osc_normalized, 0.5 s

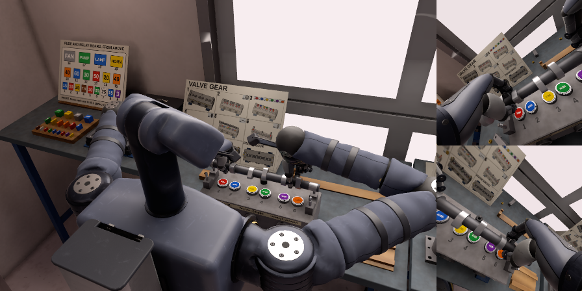R 443 -133 182, -7 0 -100, 100 3 -7, 18, tips 14 30 124, 22 63 125, 5 63 125, -10 42 56, -22 42 51. L 437 69 181, 21 0 -98, -98 -2 -21, 18, tips 15 -32 124, 24 -64 126, 6 -66 124, -10 -43 56, -22 -42 51. Base. Camera -322 -331 874, 71 40 -58, 43 -90 -8

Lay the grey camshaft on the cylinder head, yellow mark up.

[-0.008, -0.003, -0.205, -0.007, -0.149, 0.006, 0.94, 0.000, 0.000, 0.000, 0.000, 0.000, 0.000, 0.002, -0.007, -0.006, -0.006, 0.008, -0.001, 0.000, 0.000, 0.000, -0.013, 0.001, -0.206, 0.004, -0.158, 0.010, 0.95, 0.012, -0.007, 0.002, -0.004, 0.009, 0.000, 0.000, 0.000, 0.000, 0.000, 0.000, 0.000, 0.000, 0.000, 0.000, 0.000, 0.000, 0.000]
